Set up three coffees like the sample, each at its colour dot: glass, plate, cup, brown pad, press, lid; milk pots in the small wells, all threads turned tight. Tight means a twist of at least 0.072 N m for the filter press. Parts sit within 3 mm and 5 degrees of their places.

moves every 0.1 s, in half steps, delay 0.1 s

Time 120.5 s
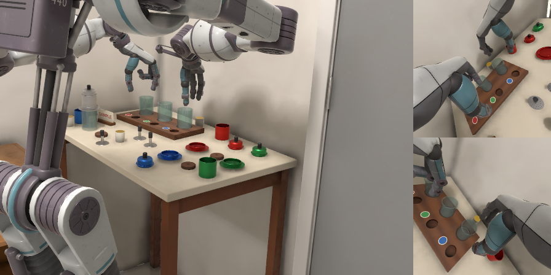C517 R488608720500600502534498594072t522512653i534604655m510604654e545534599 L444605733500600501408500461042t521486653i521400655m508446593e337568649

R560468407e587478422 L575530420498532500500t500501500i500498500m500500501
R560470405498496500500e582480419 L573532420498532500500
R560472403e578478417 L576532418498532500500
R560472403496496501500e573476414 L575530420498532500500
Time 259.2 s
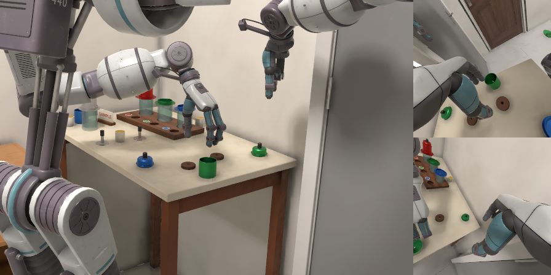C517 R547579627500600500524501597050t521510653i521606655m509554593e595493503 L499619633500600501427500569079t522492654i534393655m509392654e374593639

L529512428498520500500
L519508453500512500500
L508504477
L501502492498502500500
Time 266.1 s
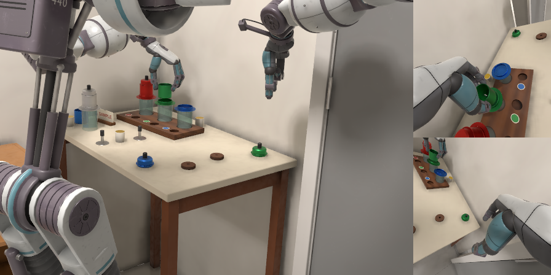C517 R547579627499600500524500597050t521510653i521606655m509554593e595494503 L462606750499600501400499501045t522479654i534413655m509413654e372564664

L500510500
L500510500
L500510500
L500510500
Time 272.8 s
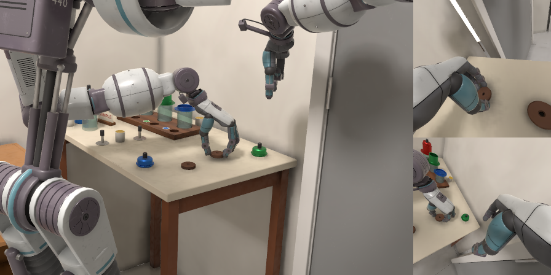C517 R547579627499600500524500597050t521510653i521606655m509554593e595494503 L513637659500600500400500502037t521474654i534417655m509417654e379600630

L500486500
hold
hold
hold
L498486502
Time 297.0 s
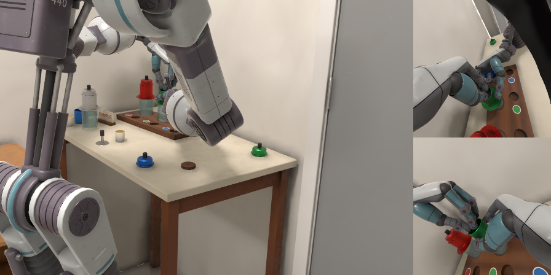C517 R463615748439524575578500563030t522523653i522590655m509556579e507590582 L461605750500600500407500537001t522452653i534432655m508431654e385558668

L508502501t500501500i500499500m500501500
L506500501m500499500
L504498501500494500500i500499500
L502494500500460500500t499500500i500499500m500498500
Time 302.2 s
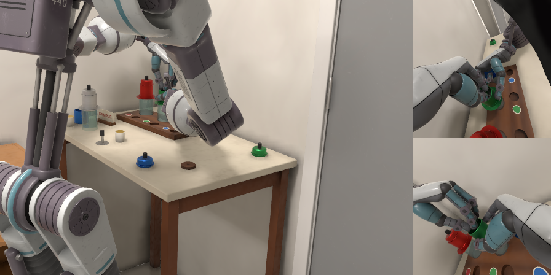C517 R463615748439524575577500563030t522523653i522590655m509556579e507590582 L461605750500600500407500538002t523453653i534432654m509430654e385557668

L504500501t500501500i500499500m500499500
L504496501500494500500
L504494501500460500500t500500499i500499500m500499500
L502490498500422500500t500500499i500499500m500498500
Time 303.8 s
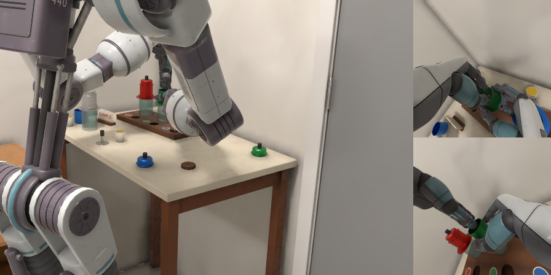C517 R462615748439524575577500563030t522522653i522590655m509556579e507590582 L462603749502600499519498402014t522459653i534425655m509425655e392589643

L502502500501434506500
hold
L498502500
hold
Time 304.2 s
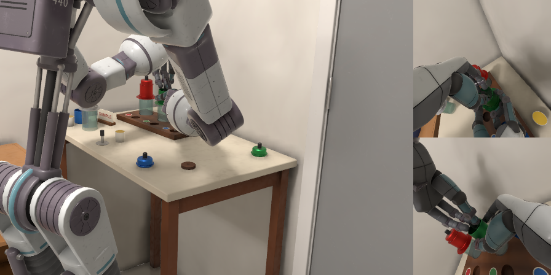C517 R462615748439524575577500563030t522522653i522590655m509556579e507590582 L462604749501600500563499422014t522459653i534425655m509425655e406585645

hold
hold
L500504502t500497500i500502500m500503500
L500508500t500494500i500505500m500505500
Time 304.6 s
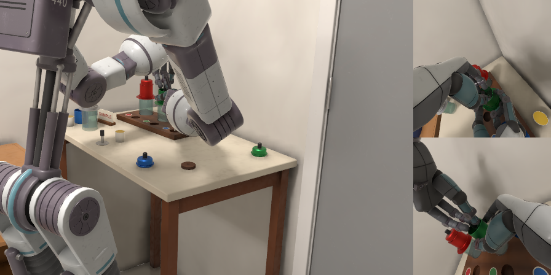C517 R462615748439524575577500563030t522522653i522590655m509556579e507590582 L462604749500600500563500422014t522459653i534425655m509425655e407585645

L500508500m500506500
L502506500t500497500i500505500m500506500
L502504500t500501500i500505500m500500499
Li500506500
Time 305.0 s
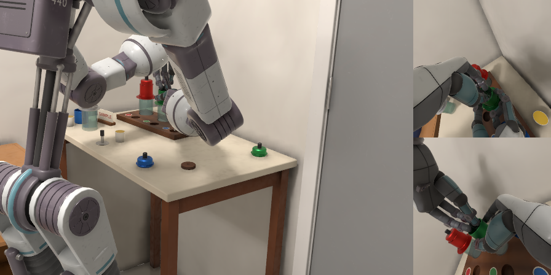C517 R462615748439524575577500563030t522522653i522590655m509556579e507590582 L462605749500600500563500422005t522456654i534430655m509430655e407585645

Lt500493498i499502499m499504498
L500504500500506500500t501488497i498503498m499507498
L500504500500548500500e442516498
L498504500498594500500t501490497i499505498
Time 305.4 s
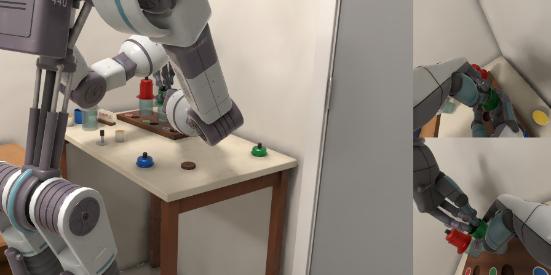C517 R462615748439524575577500563030t522522653i522590655m509556579e507590582 L462605749500600500562500421003t521454653i534431655m509431654e406586644

L494504499498622498500t501489497m500506498
L494504501498626498500t500487496m500506498e369500507
L496504501499620496500t500486495i498506497m500507497
L497502504499614496500
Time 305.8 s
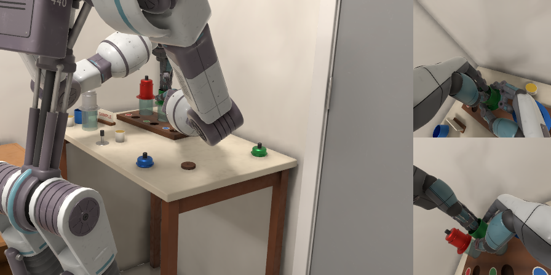C517 R462615748439524575577500563030t522523653i522590655m509556579e507590582 L462605748498600500493499400001t523453653i534431655m509432654e384588645

L497504504497610495500i498506498
L499502504497606495500
L499502506497602495500
L501504506497602495500
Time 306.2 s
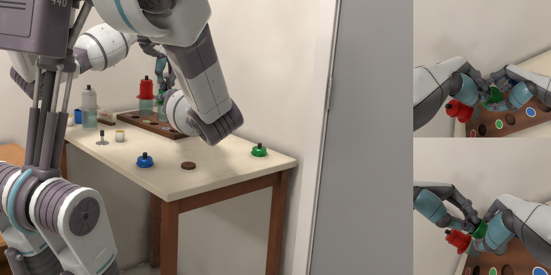C517 R463615748439524575577500563030t522523653i522590655m509556579e507590582 L461605749498600500426499433001t523453653i534431655m509432654e370580651

L501502506496602497500
L501502506496604497500
L501504506498604500500
L503502505498590500500
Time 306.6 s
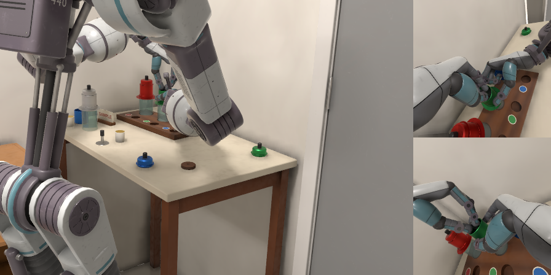C517 R463615748439524575578500563030t522523653i522590655m509556579e507590582 L461605750500600500400500506001t523453653i534431655m509433654e379565664

L504500503498554500500
L502502502
hold
hold
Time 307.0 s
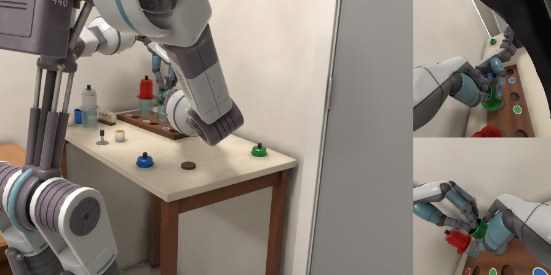C517 R463615748439524575578500563030t522523653i522590655m509556579e507590582 L462605750500600500407500538001t524453653i534431655m509433654e386558667

L504502501
L506500501t499490497i499504498m500503498
L506498501t498498499i500499499m500498500
L504496501500494500500t498505500i500495500m500493501
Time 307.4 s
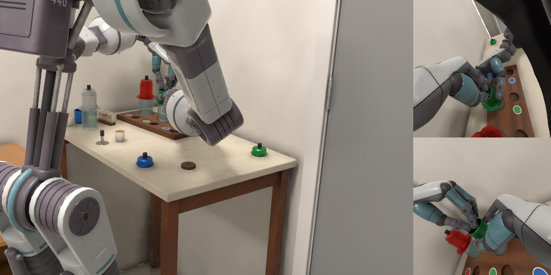C517 R463615748439524575578500563030t522523653i522590655m509556579e507590582 L462605750500600500407500537001t524453653i534431655m509433654e386558667

L504492501500460500500t498506500i500494500m500492501
L502490498500422500500t498505500m500493501e433568457
L499490496500400500500t498503500m500497500e449602432
L496494497502394498500t499501500e469604425
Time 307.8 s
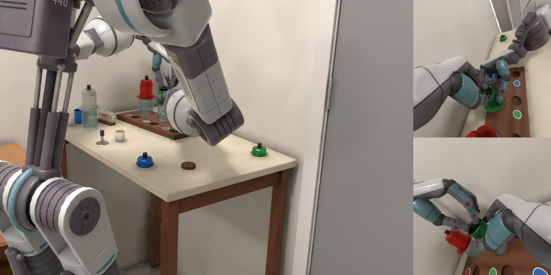C517 R463615748439524575577500563030t522523653i522590655m509556579e507590582 L463603750499600499400499504015t522460653i534425654m509424655e378569660

L498498500502392498500m500501500
L500500500502394500500t500499500
L500500498502394500500e507556448
L500502498502392500500
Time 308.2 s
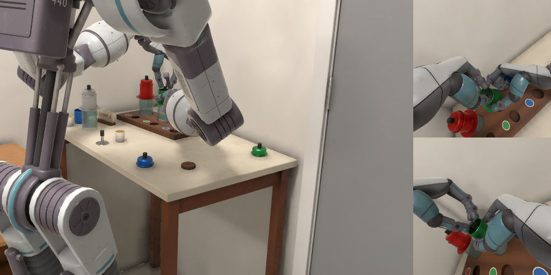C517 R462615748439524575577500563030t522522653i522590655m509556579e507590582 L462602749500600499418499443016t521460653i534424654m509425655e375581651

L502500498504388501500
L502500500504382503500
L502504500502376502500
L504504501502376502500
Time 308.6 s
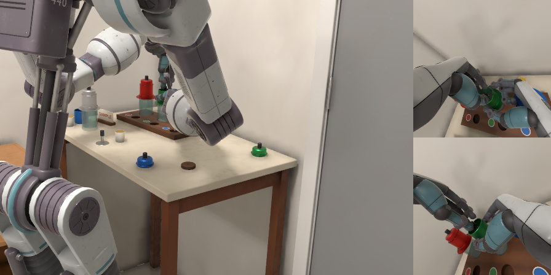C517 R462615748439524575577500563030t522522653i522590655m509556579e507590582 L462603749501600499481499402015t521460653i534424654m509425655e385590643

L504506501501382504500e613478504
L504504501501402506500
L500502502501444506500
L500502500501480504500
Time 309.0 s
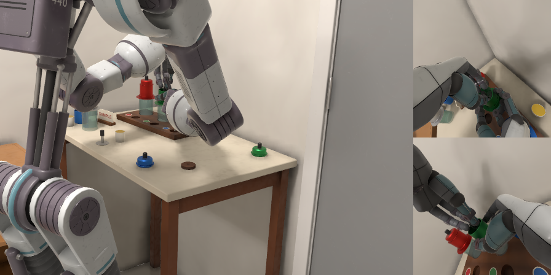C517 R462615748439524575577500563030t522522653i522590655m509556579e507590582 L462604749502600499556498417015t521460653i534424654m509425655e407587642

hold
hold
hold
hold
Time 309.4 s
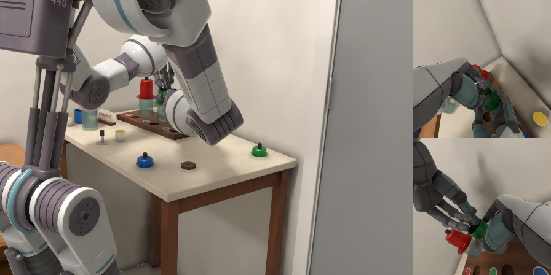C517 R462615748439524575577500563030t522522653i522590655m509556579e507590582 L462604749500600500563500422015t521460653i534424654m509425655e410586643

L500504500t500497500i500502500m500503500
L500508500t500494500i500504500m500506500
L500510500i500504500
Lt500495500i500505500m500506500
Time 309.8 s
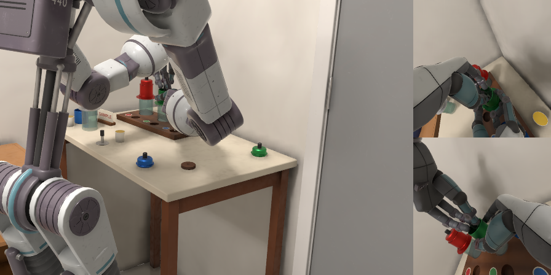C517 R462615748439524575577500563030t522522653i522590655m509556579e507590582 L462604749500600500563500422008t521456654i534427654m509429655e410587642

L502504500t500500499i500505500m500501499
Li500505500m500500499
Lt501496499i499501500m500503499
L500502500500508500500t501490498i499502499m500506498
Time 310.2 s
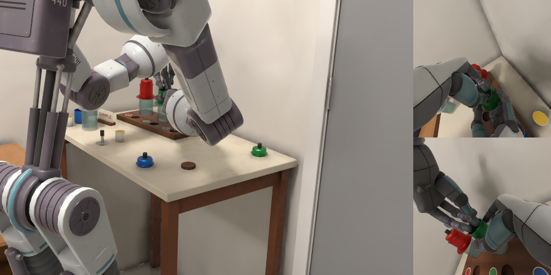C517 R462615748439524575577500563030t522522653i522590655m509556579e507590582 L462605749500600500563500422005t521456653i534431655m509430655e410587642

L500502498498548500500t502487497i499503498m500507498e441518500
L498504500498594500500t501489497
L494504501498622500500t501489497i499505498m499507497
L496502501498626498500t500488496i498506498m499507497
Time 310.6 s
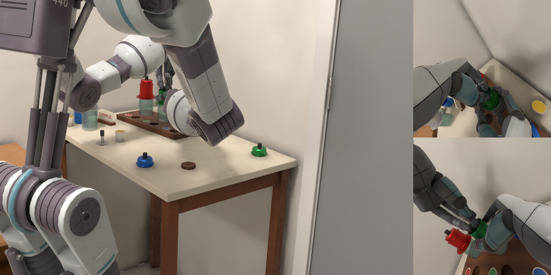C517 R463615748439524575577500563030t522523653i523590655m509556579e507590582 L462605749499600499536500407002t522453653i534430655m509431655e400589642

L498504502499622496500t500486496i498507498m499507497e385484518
L497504504499618496500
L497502504497612495500i499506498m500507497
L497504506497608495500t500486495
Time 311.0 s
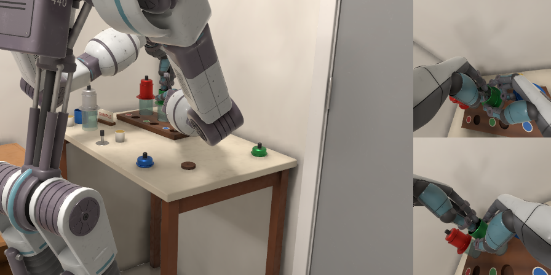C517 R463615748439524575577500563030t522523653i522590655m509556579e507590582 L462605749498600500454499411001t523453653i533430655m508432654e377587646

L499504506497604495500
L501504506497602495500e513446549
L503504505496602497500e524428559
L503504507496604497500e534408569
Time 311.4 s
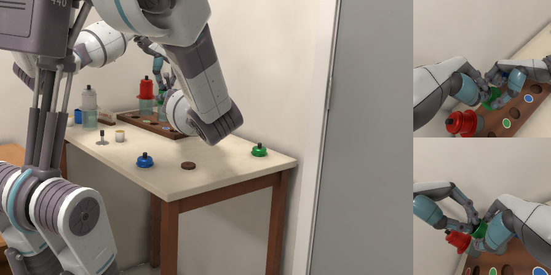C517 R463615748439524575578500563030t522523653i522590655m509556579e507590582 L461605749499600501404499472001t523453653i534431655m509433654e374573658

L501504508496604499500
L501502506496586499500
L504502503498548500500
L502502502498516500500
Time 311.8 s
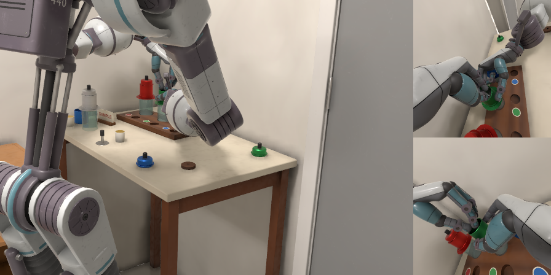C517 R463615748439524575578500563030t522523653i522590655m509556579e507590582 L461605750500600500405500531000t524452653i534430655m509433654e383560667

hold
hold
L504502501
L506500499t499491497i499504498m500503498
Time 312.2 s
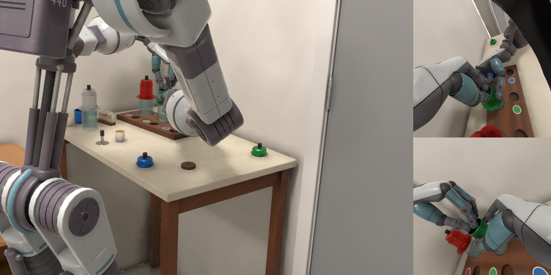C517 R462615748439524575578500563030t522523653i522590655m509556579e507590582 L461605750500600500407500537000t524452653i534430655m509433654e385558668

L506498499t498499499i499499499m500497499
L504496499500494500500t498506500i500495500m500492500
L504492499500460500500t498506500i500495500m500492500
L502490498500422500500t498505500i500496501m500493501e433568457
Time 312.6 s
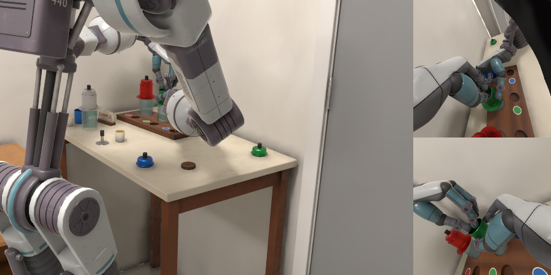C517 R463615748439524575578500563030t522523653i522590655m509556579e507590582 L462604750500600499407500536006t523456653i533428654m509430654e385558668

L498492498502400500500m500498501e449600434
L496494499502394498500e468602427
L500498498502394498500t500499500m500501500
L500498500502394500500
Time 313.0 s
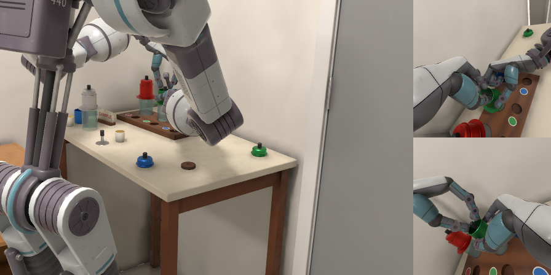C517 R462615748439524575577500563030t522523653i522590655m509556579e507590582 L462603749499600499403499476016t521460653i533424655m509424655e376574657

L500500500502394500500e505556450
L500502500502390500500
L502502498504388501500
L504500501504382503500
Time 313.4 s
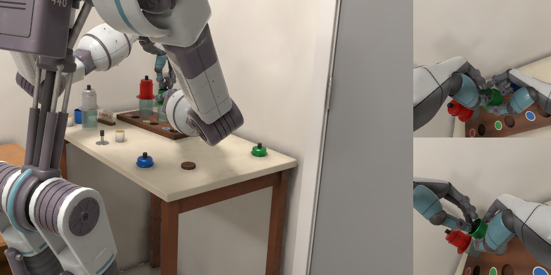C517 R462615748439524575577500563030t522522653i522590655m509556579e507590582 L462603749500600498444499417015t521459653i533424655m509425655e377585647

L502504500502376502500
L502502500501376504500
L504504501501382504500e618480501
L504502501503404507500e591468514
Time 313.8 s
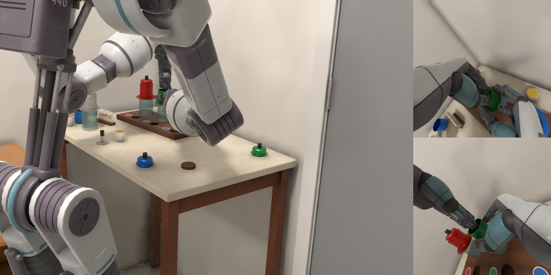C517 R462615748439524575577500563030t522522653i522590655m509556579e507590582 L462603749502600498523498403015t521459653i533424655m509425655e396590642

L502502500503444507500
L500502500501480504500
hold
L498500502
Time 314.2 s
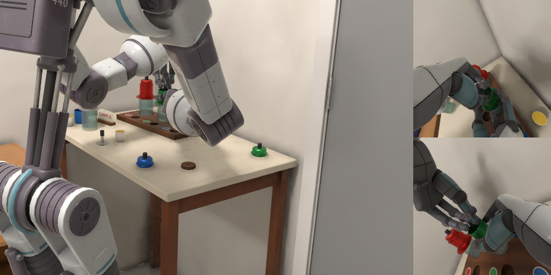C517 R462615748439524575577500563030t522522653i522590655m509556579e507590582 L463604749501600500563500422015t521459653i533424655m509425655e408586644

hold
hold
hold
hold
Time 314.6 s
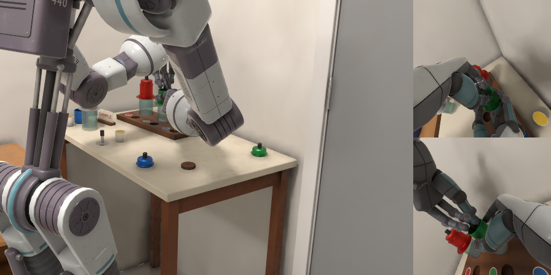C517 R462615748439524575577500563030t522522653i522590655m509556579e507590582 L462603749500600500563500422015t521459653i533424655m509425655e408586644

hold
L498506502t500497500i500504500m500503500
L498510502t500495500i500506500m500505500
L500510500t500495500i500507500m500505500
L502506500t500499500i500507500m500505500
Lt500501500i500507500m500505500
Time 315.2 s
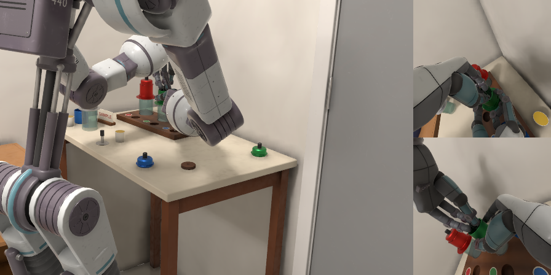C517 R462615748439524575577500563030t522522653i522590655m509556579e507590582 L462605749500600500563500422006t521456654i534430655m509429655e408586644

L500504500t501496499i500503499m500501499
L500504498t501490497i499503498m500502498
L500504498500506500500t502484495i498505497m500504497
L500502498498540500500t501487496
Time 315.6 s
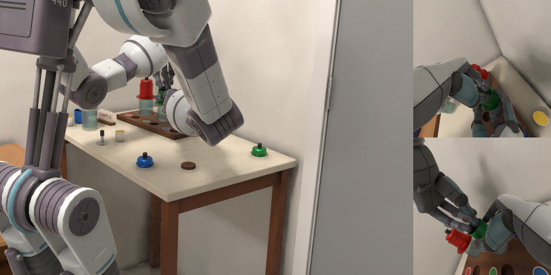C517 R462615748439524575577500563030t522522653i522590655m509556579e507590582 L462605749500600500563500422003t521454653i534432655m509430654e408586644

L498502500498578500500t501491497i499506497m500504498e411520496
L496502499500602500500t501491497m499505498
L494502501500606498500t501489497i498507498
L496502501498606498500t501487496i498507497m499506497
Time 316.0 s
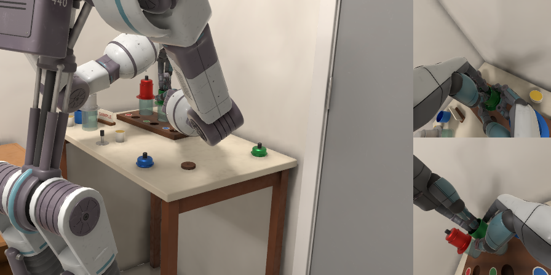C517 R462615748439524575577500563030t522522653i522590655m509556579e507590582 L462605748498600500515500401002t522453653i534432654m509431654e394589643

L497502504496606497500
L497502504497608495500m500505498
L497502506497606495500i498507498
L497502506499604496500
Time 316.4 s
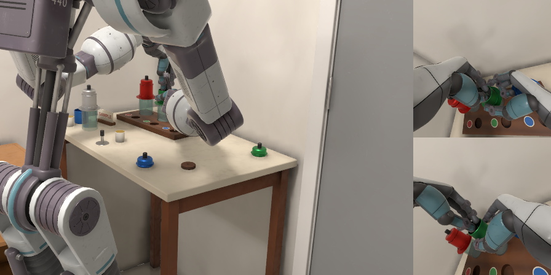C517 R462615748439524575577500563030t522522653i522590655m509556579e507590582 L461605749498600500444499417000t522453653i534432654m508432654e376586646

L499502506499602496500
L499502506497602495500
L501502508496598497500
L501502506496570497500
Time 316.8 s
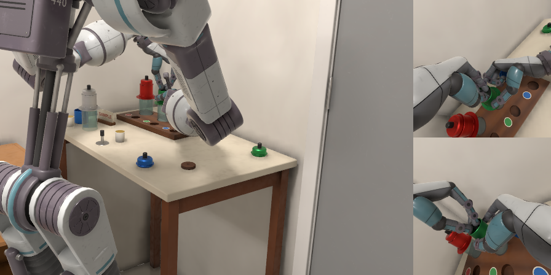C517 R462615748439524575578500563030t522522653i522590655m509556579e506590582 L461605749499600501402499481000t522453653i534432655m508432654e373573658

L501502504498534498500
hold
hold
hold
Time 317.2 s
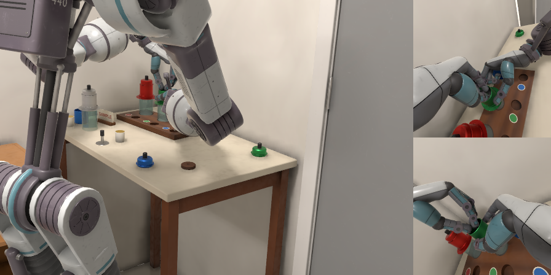C517 R462615748439524575577500563030t522522653i522590655m509556579e506590582 L461605749500600500400500496000t522453653i534432655m508432654e376570660

L504500503t500489496i499506497m500504498
L506500503t500495498i499502498m500500499
L504496503t499502500i500496500m501495500
L504494503500492500500t499506501i500493500m501493501
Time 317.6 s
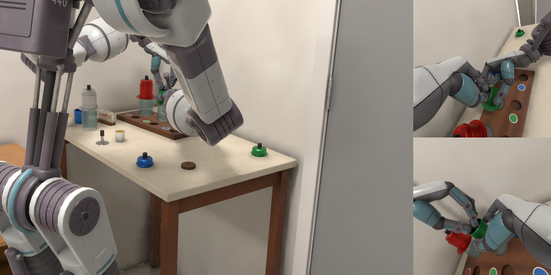C517 R463615748439524575578500563030t522523653i522590655m509556579e507590582 L461605750500600500400500496002t522453652i534432654m508431653e376570660

L504490503500460500500t499507501i500493500m501493501
L502488500500426502500i500495500
L499492496500404500500i500498500m500499500e468554454
L501494496502398500500t500500499e484556452
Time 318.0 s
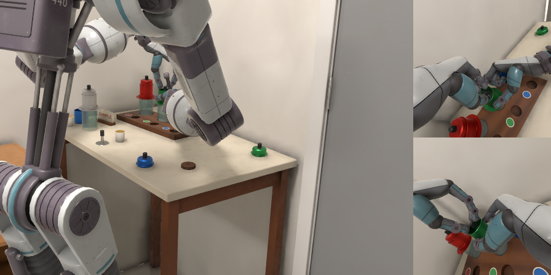C517 R462615748439524575577500563030t522522653i522590655m509556579e507590582 L462603750499600499407499463016t521460653i534424654m509424654e372573657

L502500498502396500500t500499500i500501500
L504500499502396500500
L502498500504394501500
L502500498504394503500
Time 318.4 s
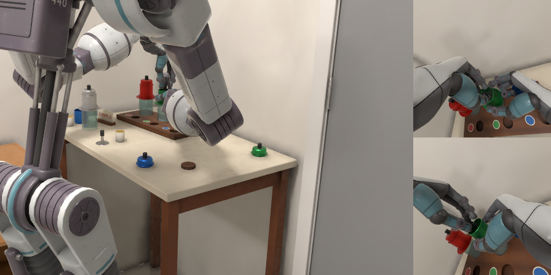C517 R462615748439524575577500563030t522522653i522590655m509556579e507590582 L462602749501600498454499411015t521459653i534425654m509424654e373583649

L502502500502394502500
L504504501502394502500
L504504501501392504500
L504504501501394504500
